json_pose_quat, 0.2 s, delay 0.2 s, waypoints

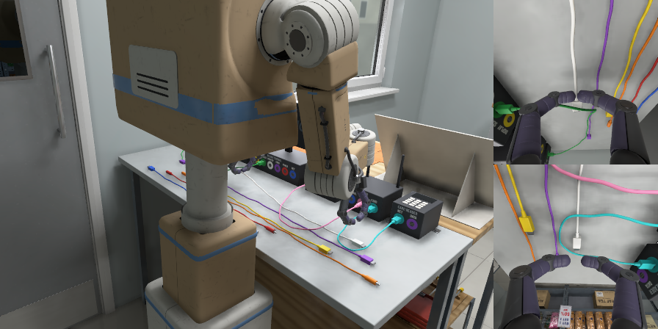R 353 -195 865, 0 -26 -97, 100 0 0, 14, tips 0 -16 130, 0 15 131. L 353 294 850, 0 26 -96, -100 0 0, 1, tips 0 10 130, 0 -8 131. Base. Camera -464 -679 1373, 61 70 -36, 76 -65 2
{"right": {"position": [0.353, -0.195, 0.865], "rotation": [0.092, 0.702, 0.700, -0.091], "gripper": 0.014, "thumb": [0.000, -0.016, 0.130], "index": [0.000, 0.015, 0.131]}, "left": {"position": [0.353, 0.294, 0.850], "rotation": [0.094, -0.701, 0.701, 0.094], "gripper": 0.001, "thumb": [0.000, 0.010, 0.130], "index": [0.000, -0.008, 0.131]}, "base": [0.000, 0.000, 0.000]}

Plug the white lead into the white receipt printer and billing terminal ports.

{"right": {"position": [0.353, -0.196, 0.864], "rotation": [0.096, 0.703, 0.699, -0.090], "thumb": [0.000, -0.015, 0.130]}, "left": {"rotation": [0.091, -0.705, 0.698, 0.091], "gripper": 0.000, "thumb": [0.000, 0.008, 0.129], "index": [0.000, -0.003, 0.128]}}
